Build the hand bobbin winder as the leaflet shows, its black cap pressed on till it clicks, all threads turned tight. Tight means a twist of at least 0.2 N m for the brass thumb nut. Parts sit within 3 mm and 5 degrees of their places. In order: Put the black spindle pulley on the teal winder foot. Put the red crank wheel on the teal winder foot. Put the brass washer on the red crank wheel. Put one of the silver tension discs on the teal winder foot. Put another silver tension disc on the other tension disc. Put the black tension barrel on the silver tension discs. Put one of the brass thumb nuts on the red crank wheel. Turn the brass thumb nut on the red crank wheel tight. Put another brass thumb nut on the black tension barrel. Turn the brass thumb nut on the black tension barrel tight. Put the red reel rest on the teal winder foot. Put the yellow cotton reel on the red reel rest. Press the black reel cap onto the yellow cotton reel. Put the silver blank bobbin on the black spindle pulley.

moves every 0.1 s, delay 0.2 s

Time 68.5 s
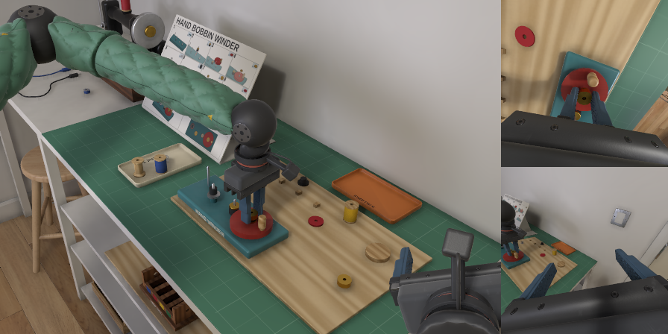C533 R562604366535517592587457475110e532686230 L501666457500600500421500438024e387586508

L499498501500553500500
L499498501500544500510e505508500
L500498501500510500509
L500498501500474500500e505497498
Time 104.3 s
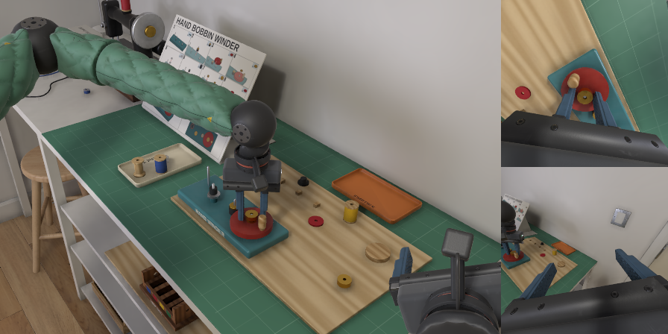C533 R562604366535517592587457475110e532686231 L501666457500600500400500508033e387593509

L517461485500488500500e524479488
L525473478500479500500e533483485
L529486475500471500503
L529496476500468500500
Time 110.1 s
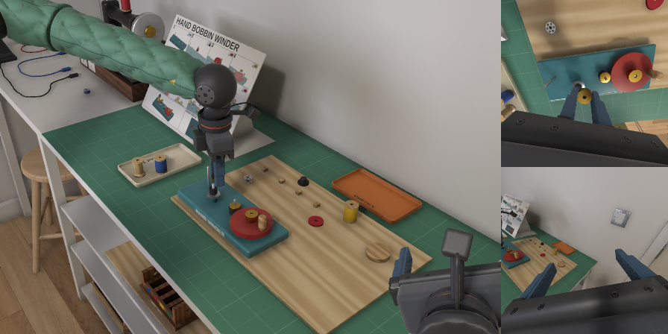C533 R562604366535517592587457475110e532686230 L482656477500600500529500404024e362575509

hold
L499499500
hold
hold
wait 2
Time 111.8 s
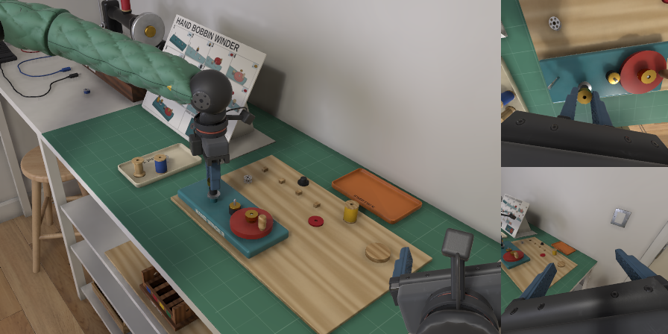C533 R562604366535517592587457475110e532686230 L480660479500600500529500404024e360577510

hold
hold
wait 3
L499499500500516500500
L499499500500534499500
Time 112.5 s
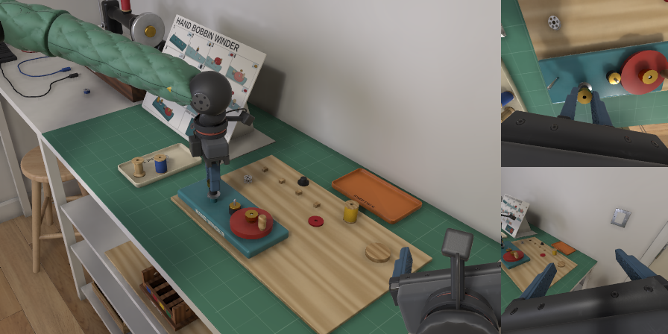C533 R562604366535517592587457475110e532686231 L480661479500600500529500404024e360578510

L499499500499546499500e502511503
L499499500500552500500
L499499500500555500500e505509502
L499499500500556500500
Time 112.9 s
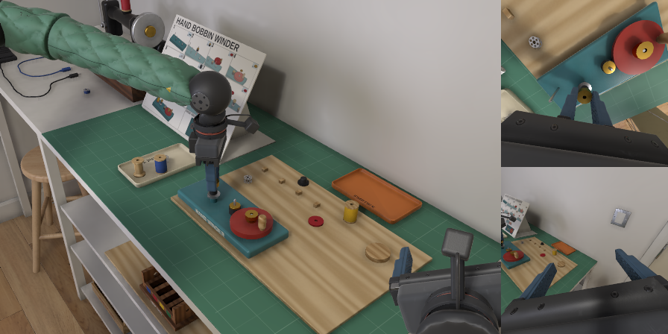C533 R562604366535517592587457475110e532686231 L480661479500600500479500402024e360580511

L499499500500556500500
L499499500499555500500e505510502
L499499500499556500500
L499499500500555500500
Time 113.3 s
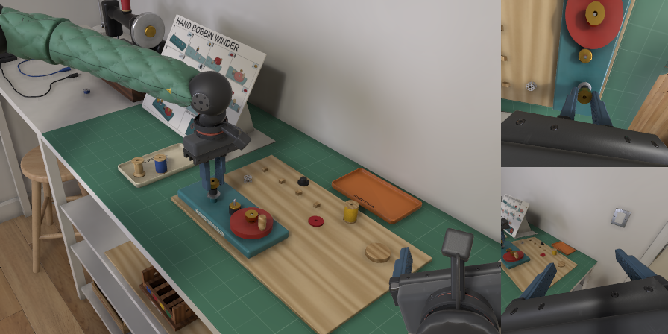C533 R562604366535517592587457475110e532686230 L480661479500600500414500448024e360584512

L499499500500555500500e504510502
L499499500500555500500
L499498500500555500500e505507501
L499498500500556500500
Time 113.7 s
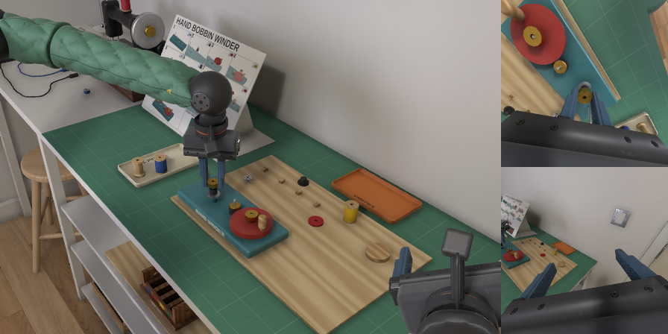C533 R562604366535517592587457475110e532686230 L480661479500600500403500525024e360587513

L499498500500556500500e505507501
L499498500500554500500
L499498500500551500500
L498499500500540500510e503506501
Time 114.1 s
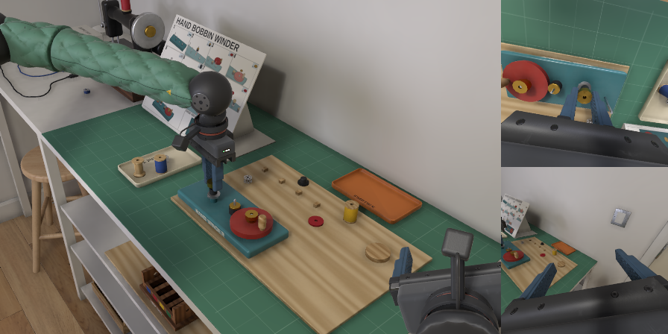C533 R562604366535517592587457475110e532686230 L480661479500600500451500587024e359590513

L499499500500507500509
L499499500500475500500
L499498500500455500500e505496499
L498499500500446500500
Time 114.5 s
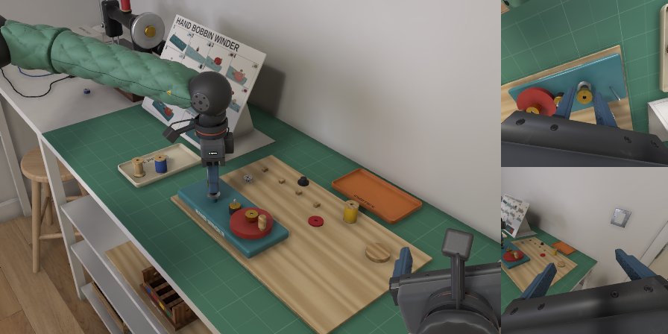C533 R562604366535517592587457475110e532686230 L480661479500600500483500599034e359592514

L498498500500443500500e504495499
L498499500500443500500
L499498500500444500500e506493498
L499500499500443500500
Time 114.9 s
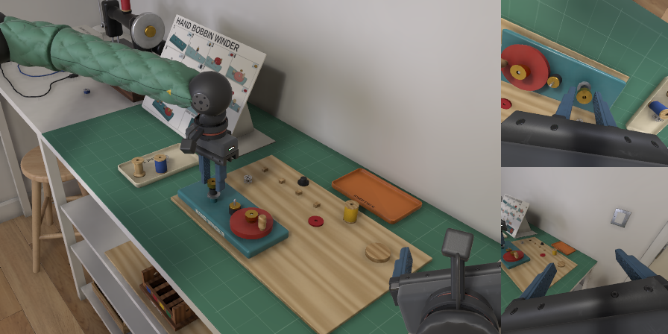C533 R562604366535517592587457475110e532686230 L480661479500600500419499558033e359589513

L499499500500444499500e504494498
L498499500500444499500
L498498500500443500500e505493498
L499498500500442500500
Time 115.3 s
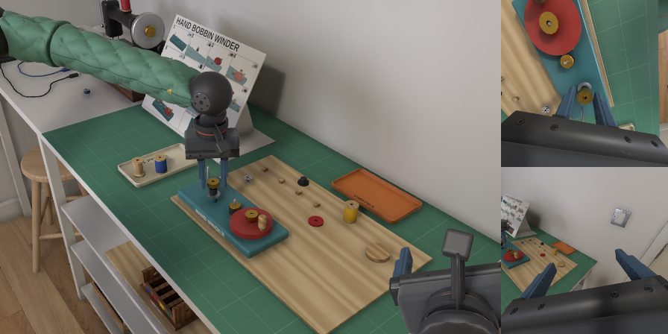C533 R562604366535517592587457475110e532686230 L480661479500600500402500480033e360586513

L499498500500443500500
L498500500500443500500e505494498
L499499500500443500500
L499498500500443500500e506491497
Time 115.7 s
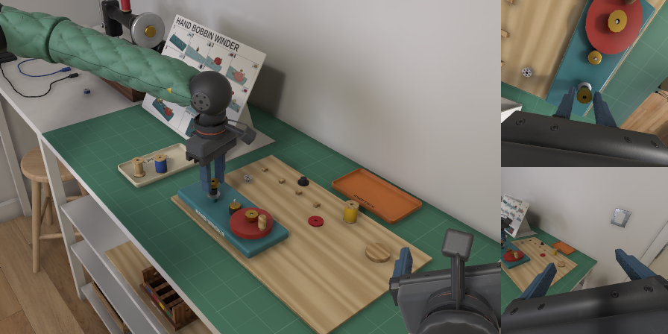C533 R562604366535517592587457475110e532686231 L480661479500600500449499414033e360583512

L499499500500443500500
L499498500500443500500
L499498500501443500500e506490497
L499499500501443500500
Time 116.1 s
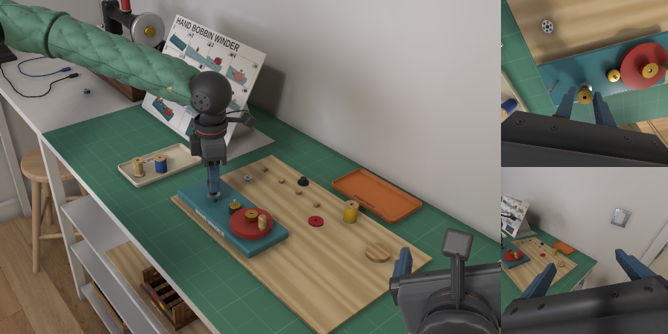C533 R562604366535517592587457475110e532686231 L480661479500600499529500404033e360579511

L499499499500443500500e508489496
L498499500500442500500
L498498500500444500500
L498498500500444500500e507490496
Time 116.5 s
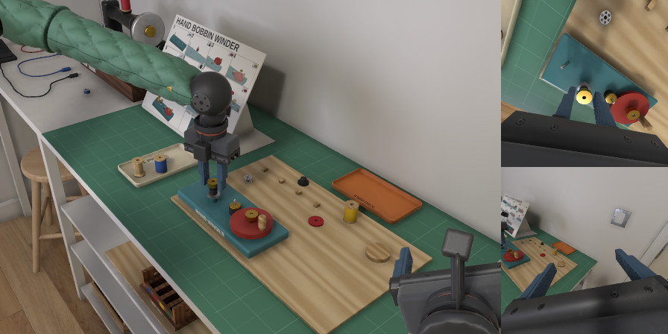C533 R562604366535517592587457475110e532686230 L480661479500600500590500457033e361574509

L499498500500444500500
L499499500500444500500
L499499500500449500500e508490495
L499498500500461500481
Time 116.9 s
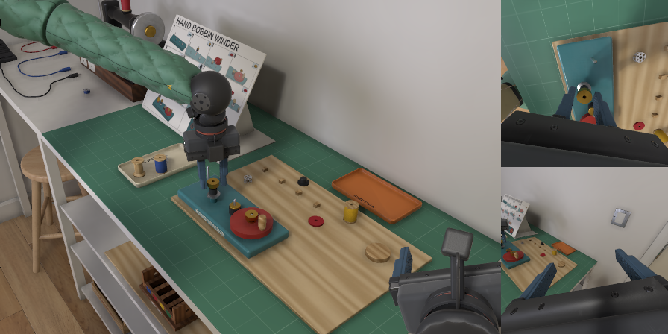C533 R562604366535517592587457475110e532686230 L480661479500600500593500538033e362569507

L499498500500491500500
L498499500500524500500
L498499500500546500500e503513505
L499499500500554500500
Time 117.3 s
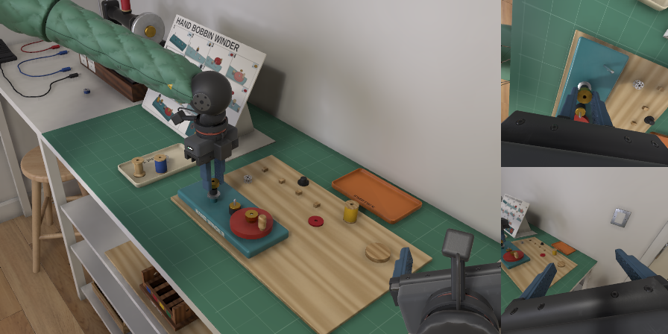C533 R562604366535517592587457475110e532686231 L480661479500600500574500567025e363566506

L499499500500557500500
L499499500500558499500e502515505
L499499500500556499500
L499499500500556500500
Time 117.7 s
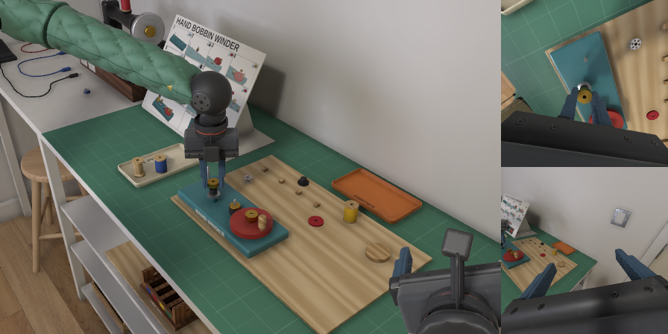C533 R562604366535517592587457475110e532686231 L480661479500600500600500495024e361571508

L499499500500557500500e504513504
L499499500500558499500
L499499500500557499500e501513504
L499499500500557500500
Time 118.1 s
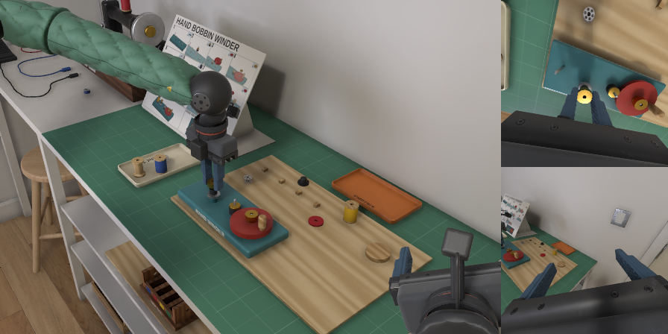C533 R562604366535517592587457475110e532686231 L480661479500600500564500423024e361576510

L499499500500557500500e504512503
L499499500499556500500
L499499500499556500500e503511503
L499499500499556500500
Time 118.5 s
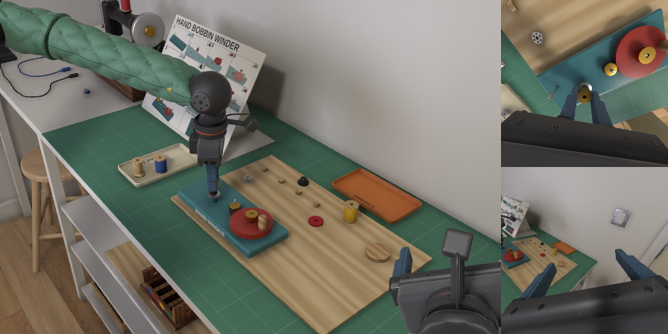C533 R562604366535517592587457475110e532686230 L480661479500600500486500401024e360580511

L499499500500557500500e505510502
L499499500499557500500
L499499500499556500500e503509502
L499499500499558500500
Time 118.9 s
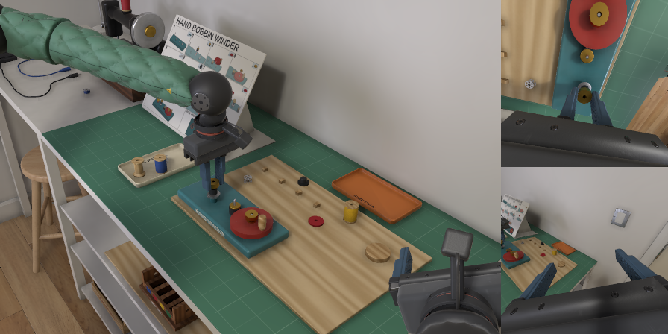C533 R562604366535517592587457475110e532686230 L480661479500600500418500443024e360584512

L499499500500557500500e504509502
L499499500500556500500
L499499500500557500500e504509502
L498499500500558500500
